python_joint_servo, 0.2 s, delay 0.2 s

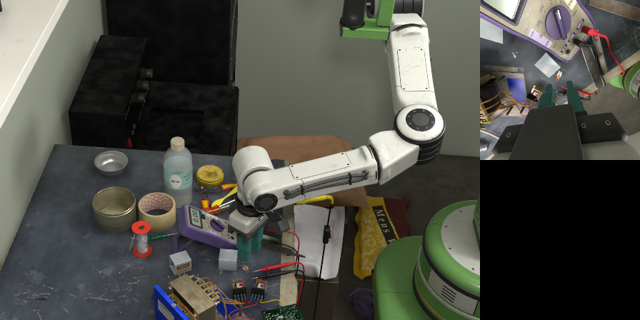R joints -100 75 98 82 -76 -81 50, 619 423 823, 0 0 -100, -54 -84 0, 27. Torso joints 410. Camera 600 1589 1996, 3 -78 -62, -100 -7 4
arm.servo_j([-1.753, 1.312, 1.707, 1.423, -1.334, -1.406, 0.865])
arm.gripper.move(0.027)
torso.move(0.410)

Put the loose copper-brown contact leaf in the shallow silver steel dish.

arm.servo_j([-1.746, 1.287, 1.718, 1.400, -1.314, -1.387, 0.865])
